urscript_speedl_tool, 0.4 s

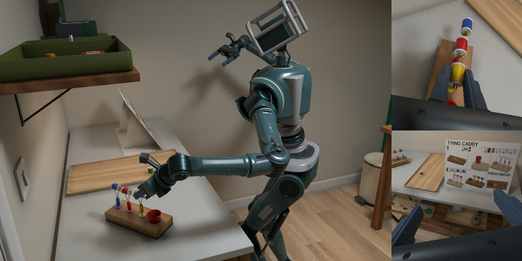R 107 301 1843, -76 42 -50, -61 -16 78, 110. L -201 563 923, -66 63 40, 50 -3 87, 21. Base. Camera 1536, -1 36 93, 100 4 0

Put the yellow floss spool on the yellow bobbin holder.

speedl(in_tool([0.000, 0.000, 0.000, 0.00, 0.00, 0.00]), a=5) # right
rq_move(0) # right
speedl(in_tool([-0.009, 0.005, 0.011, 0.03, -0.02, 0.07]), a=5) # left
rq_move(170) # left
set_base([0.000, 0.000, 0.000])
